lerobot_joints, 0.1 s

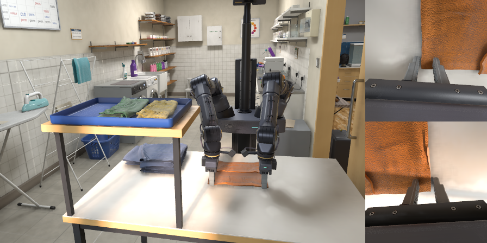R joints -3 79 2 47 -26 61 -72, 633 -127 815, -5 -1 -100, 100 0 -5, 28. L joints -17 82 -25 49 7 58 -83, 625 94 815, -5 0 -100, -100 0 5, 26. Torso joints 589. Base. Camera 1803 14 1415, -94 -22 -27, -21 98 -3
{"right_j1.pos": -2.8, "right_j2.pos": 79.0, "right_j3.pos": 2.0, "right_j4.pos": 47.3, "right_j5.pos": -25.5, "right_j6.pos": 60.6, "right_j7.pos": -72.4, "right_grip.pos": 25, "left_j1.pos": -16.6, "left_j2.pos": 81.6, "left_j3.pos": -25.3, "left_j4.pos": 48.9, "left_j5.pos": 7.0, "left_j6.pos": 57.7, "left_j7.pos": -82.5, "left_grip.pos": 24, "t1.pos": 589.0, "forward.pos": 0.0, "left.pos": 0.0, "turn_left.pos": 0.0}

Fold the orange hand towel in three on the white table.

{"right_j1.pos": -2.8, "right_j2.pos": 79.2, "right_j3.pos": 1.9, "right_j4.pos": 47.5, "right_j5.pos": -25.6, "right_j6.pos": 60.3, "right_j7.pos": -72.3, "right_grip.pos": 25, "left_j1.pos": -16.5, "left_j2.pos": 81.8, "left_j3.pos": -25.2, "left_j4.pos": 48.7, "left_j5.pos": 7.0, "left_j6.pos": 57.6, "left_j7.pos": -82.5, "left_grip.pos": 24, "t1.pos": 588.8, "forward.pos": 0.0, "left.pos": 0.0, "turn_left.pos": 0.0}
